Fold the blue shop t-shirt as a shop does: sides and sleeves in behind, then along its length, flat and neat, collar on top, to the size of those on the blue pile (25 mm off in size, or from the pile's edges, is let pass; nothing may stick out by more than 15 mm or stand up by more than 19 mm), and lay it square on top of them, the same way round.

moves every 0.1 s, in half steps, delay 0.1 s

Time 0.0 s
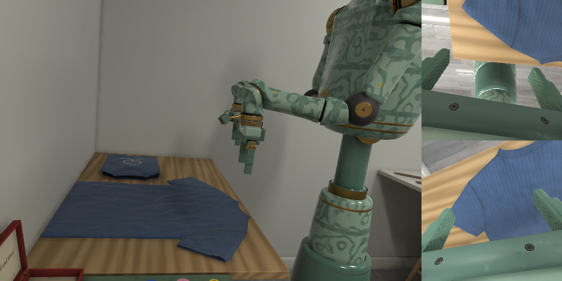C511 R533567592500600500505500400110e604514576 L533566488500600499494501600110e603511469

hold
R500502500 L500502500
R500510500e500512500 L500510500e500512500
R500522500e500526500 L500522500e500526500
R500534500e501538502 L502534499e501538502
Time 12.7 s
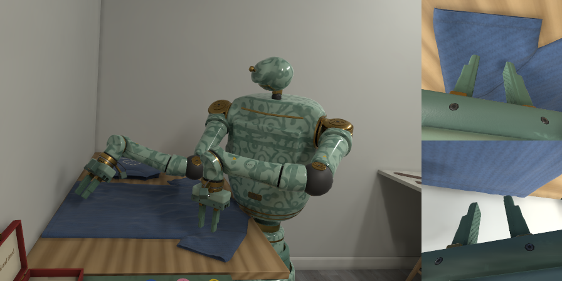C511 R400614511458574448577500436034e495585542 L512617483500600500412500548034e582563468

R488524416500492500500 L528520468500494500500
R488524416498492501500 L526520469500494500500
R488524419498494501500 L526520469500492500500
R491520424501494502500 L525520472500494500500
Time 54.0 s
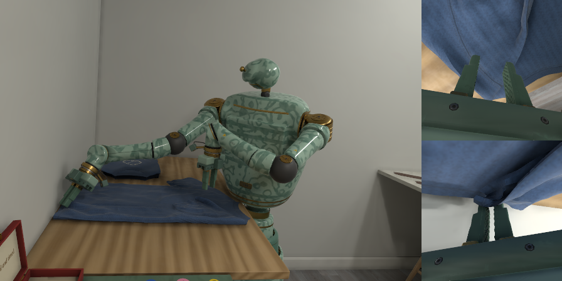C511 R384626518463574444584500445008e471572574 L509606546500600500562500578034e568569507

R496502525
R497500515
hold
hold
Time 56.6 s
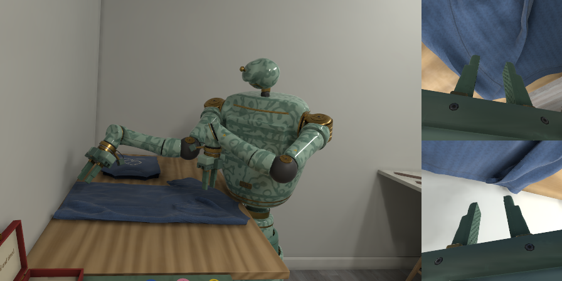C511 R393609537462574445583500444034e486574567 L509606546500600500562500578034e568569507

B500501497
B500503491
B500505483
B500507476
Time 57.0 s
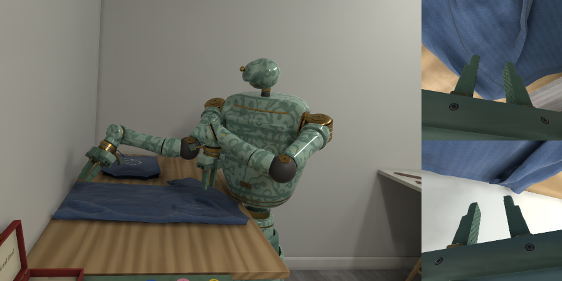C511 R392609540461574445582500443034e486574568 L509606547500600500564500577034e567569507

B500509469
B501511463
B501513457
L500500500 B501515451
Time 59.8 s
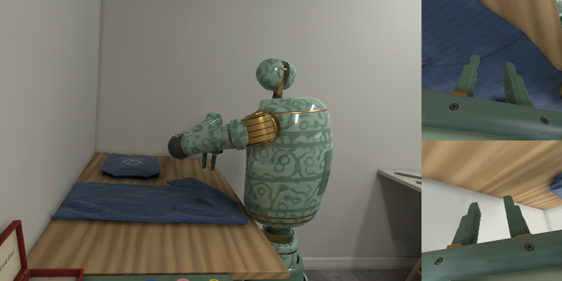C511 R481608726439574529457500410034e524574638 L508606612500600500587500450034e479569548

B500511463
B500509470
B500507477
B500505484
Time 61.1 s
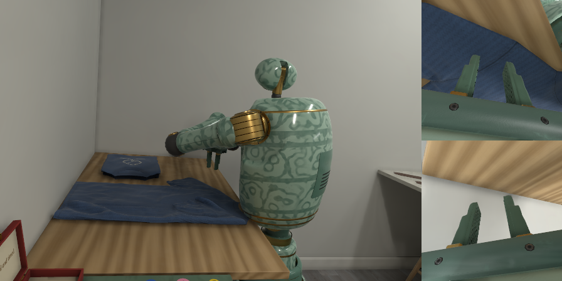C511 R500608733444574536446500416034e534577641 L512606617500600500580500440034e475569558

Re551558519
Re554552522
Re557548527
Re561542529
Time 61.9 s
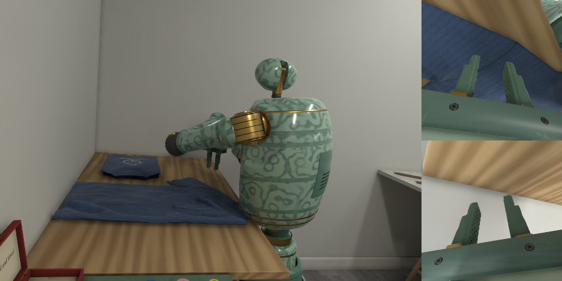C511 R500608733444574536446500416034e558597652 L512606617501600500580500440034e475569558

R500498479496500498500e511508498 L472498491505490501500
R497496474498500497500e502506492 L462498487506486503500
R497498471497502495500 L460500486506484503500
R497496471495502496500 L458498487508484502500
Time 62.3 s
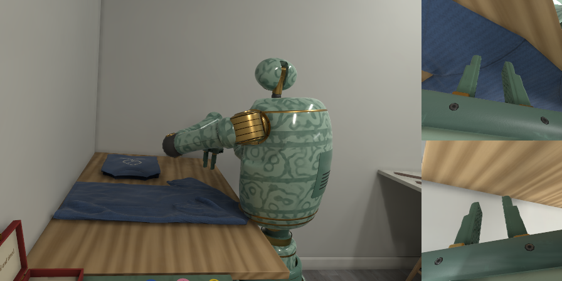C511 R500609729446576535446500416030e562599653 L507606615499600503584502445031e472569553

R498498469495502496500 L454498485508482502500
R496498465494502494500 L452498484508480502500
R494498462494502494500 L449498484508480502500
R496498461494502494500 L446498483509480504500e489512458
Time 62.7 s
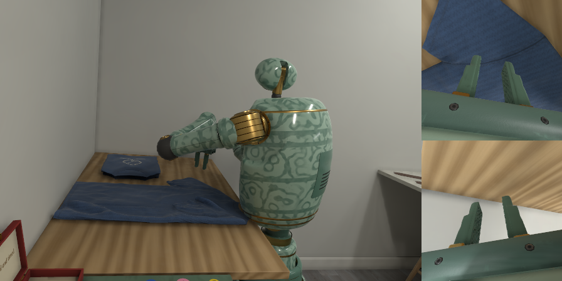C511 R499608722449579534444499417030e561600651 L497605612497600509590507457031e468570545

R497498460495502491500 L443498482509478504500e491514457
R496498458495502491500 L441498481509478504500
R494498457493502492500e504504495 L439498482509478504500
R494498455493502492500e505504497 L436498482511476503500
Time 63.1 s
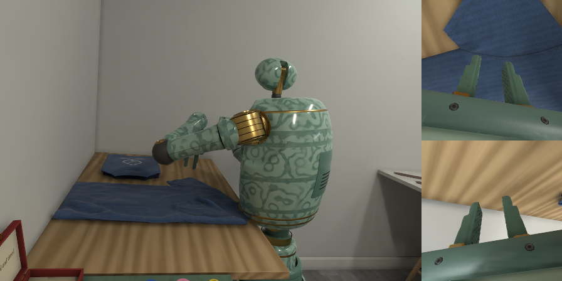C511 R498608714454583531443499418030e561601648 L484605609492599515596511473031e466573535

R496498454493502492500e502504496 L435498480511474503500
R495498452493502492500e501502495 L432498479510474506500
R494498450493502492500e500502496 L431498480510474506500
R494498450493502492500e499500498 L429498481512474505500
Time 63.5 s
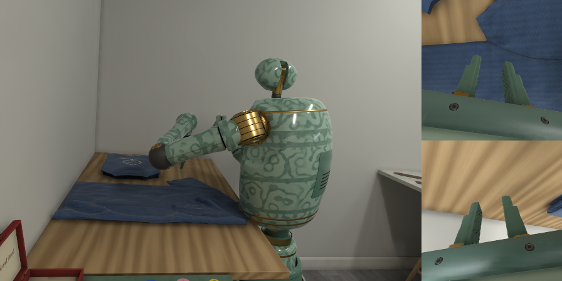C511 R497608704460587528441499419030e562602647 L470605604487597521599515492031e465575525

R493498448492504491500 L428500479512474505500
R492496447492504491500 L428498479512472505500
R494496446493502492500 L428500479512472505500
R494498446493502492500e503498510 L426500480512472505500
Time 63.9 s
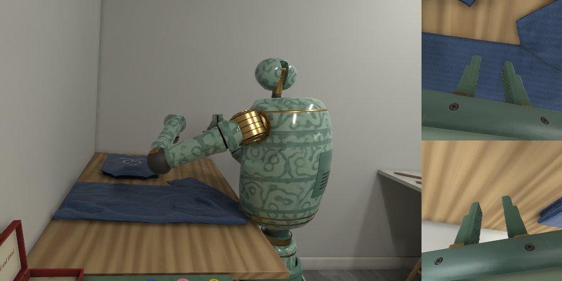C511 R496607693466591525439499421030e562602647 L454605600479594526597518513031e466576517

R494498446492502491500 L426500480512472505500
R493498444491504492500 L424500481512472505500
R493498444491504492500 L424502481513474506500
R491498445493502492500e505484536 L426504480513474506500
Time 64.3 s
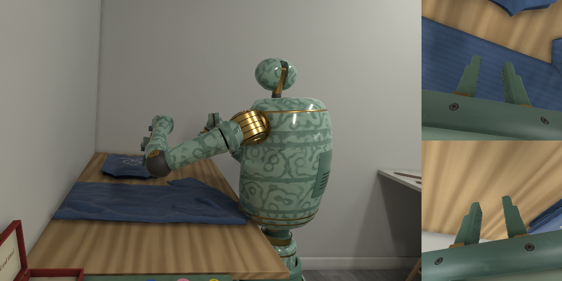C511 R494607681472594521437498422030e562601649 L438605596471591529592519535031e466577512

R491500445493502492500e514472559 L427506482512472505500
R495504447492502491500e510468557 L429508486512472505500
R496506449491502492500e500472539 L430508487512472505500
R494506450491502492500e491478524 L431510489512474505500
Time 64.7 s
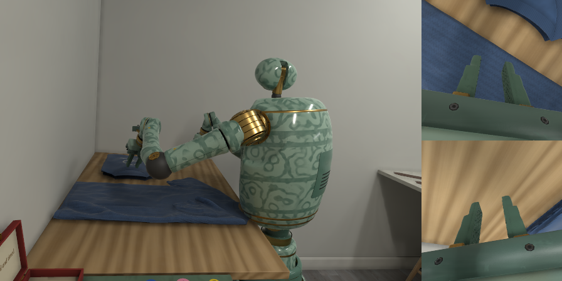C511 R492607669479596517435499424030e563596659 L422606592462587530582518554031e467578510

R495508452492504491500e486482513 L432512491512474505500
R494512455493504492500e486488504 L435516492512474505500
R494512457492502493500e486492496 L437516491512474505500
R495514459492502493500e486496492 L439518494512476505500
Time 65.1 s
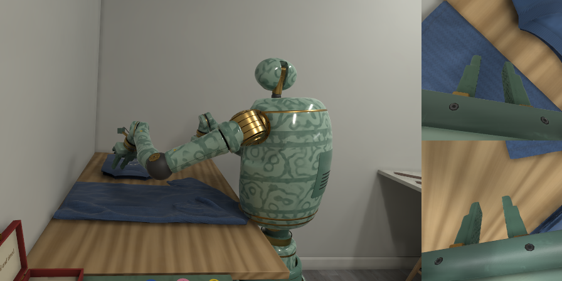C511 R491610659485598512433499426030e561593662 L407609589453584529569514571031e467579512

R497516463493502492500 L442518496512478505500
R496520465494502494500 L445522497509478504500
R496522470494502494500 L446522499509478504500
R497524471494502494500 L449522500509478504500
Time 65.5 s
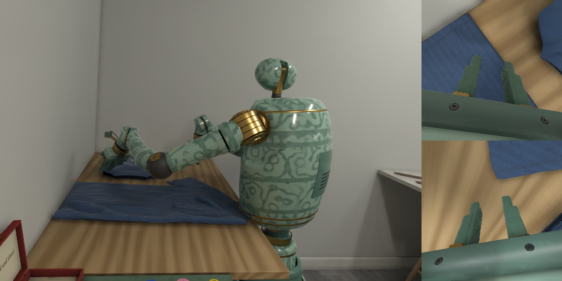C511 R490613650491599507432499427030e558592659 L394614588446580526556510582031e467579516

R499524475494502494500 L452520500509480504500
R499526478494502494500 L455520503509480504500
R498526480497502495500 L459520501509482504500
R499524482497502495500 L460518503509484504500
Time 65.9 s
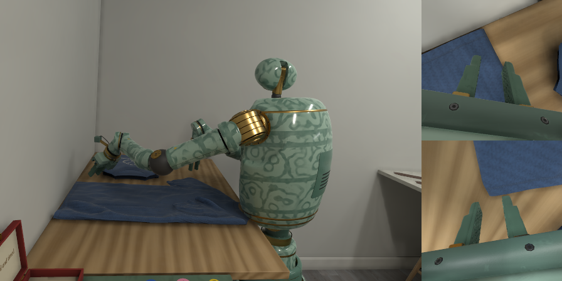C511 R489619645496600503431499428030e557595654 L383619587441577523542505591031e467578524

R500522484495502496500 L464518502506484503500
R501522486495502496500 L467514503505486501500
R500518488 L474512503505490501500
R500508493 L488506503504494502500
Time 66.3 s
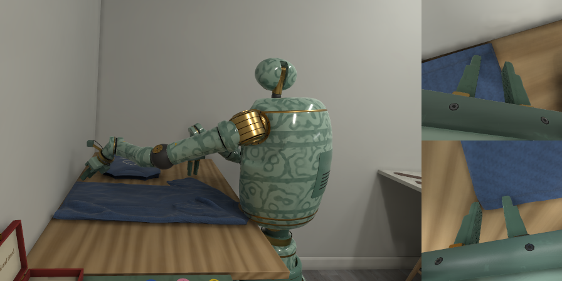C511 R489624642500600500430500429030e556597649 L374623587437575520531501595031e467575533

R501502497 L497500502
hold
hold
hold
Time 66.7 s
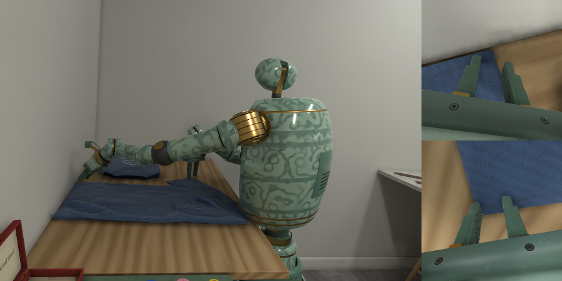C511 R489626641500600500430500429030e556598648 L372624587436574519529500596031e467573536

hold
R501498502
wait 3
R503504501 L502504499
R504512502 L501512497
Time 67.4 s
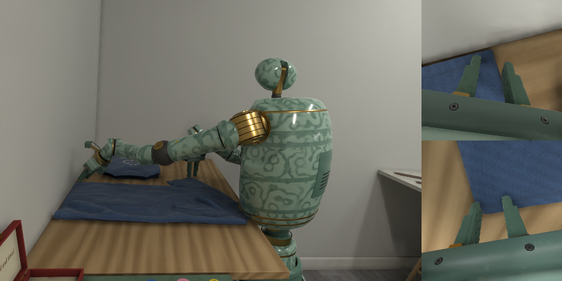C511 R489625641500600500430500429030e556598648 L372624588436574519529500596031e467573536

R505518504499500498500 L501518497
R505518504 L499520498
R503516501 L500516500
R502510499 L502508499
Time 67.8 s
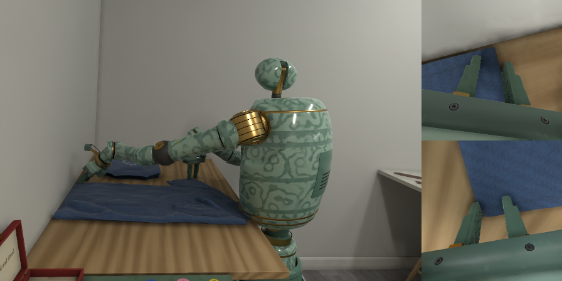C511 R489629642501600500430500429030e557600646 L372628587436574519529500596031e467573537

R502506499 L501508497499500498497
L499508498499500498496
L502508499
L503508501500500500503
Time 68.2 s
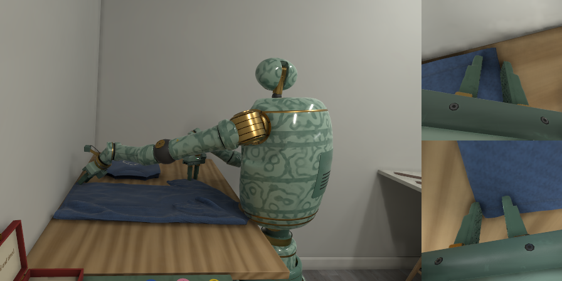C511 R490630642500600500430500429030e558601645 L372628587436574519529500596027e467573539

hold
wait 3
L502506499
hold
hold
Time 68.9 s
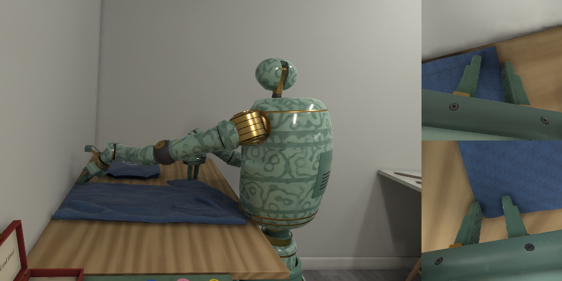C511 R490630642500600500430500429029e558601645 L372628587435574519529501596030e467573538

R502504499500500500496 L502508499501500497496
L501508497
R499506498501500497496 L500506496499500498495
R498506497 L499506494
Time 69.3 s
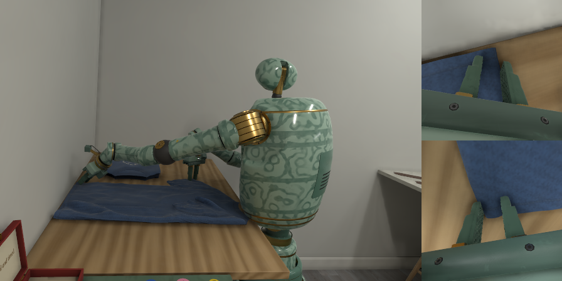C511 R490630642499600500430499429022e558601644 L372628587435574519529500596022e467573538

R496506498499500498497 L499508494499500498496
R495506496500500500500
R497504495502500499496 L499508494501500497496
R497504495 L499508491
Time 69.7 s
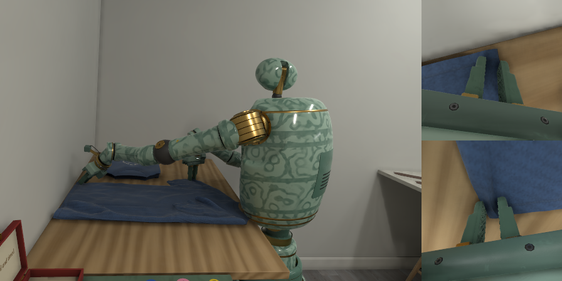C511 R489630641500600500430499429014e557601644 L372628587435574519529500596014e467573538

R496506498499500498496 L499508491499500498496
R495506496 L498508489
R498504497500500500497 L498508492500498500497
R497504495 L498508492
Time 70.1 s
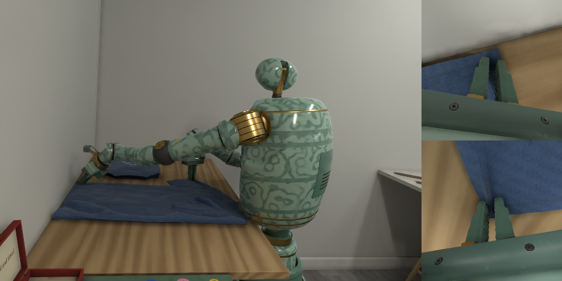C511 R488630640500600499430500429005e556600643 L372628585436574519529500596004e467573537

R495506496 L499508491499500498495
hold
R498504497 L498510492
hold
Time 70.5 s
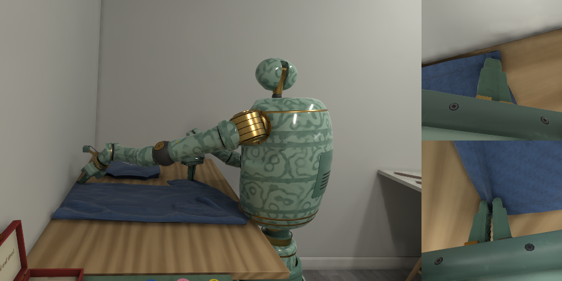C511 R488630640500600500429500429005e556600642 L372628585436574520529500596000e467574536

hold
hold
hold
R499506498
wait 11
L500502496
L501494495496498498510
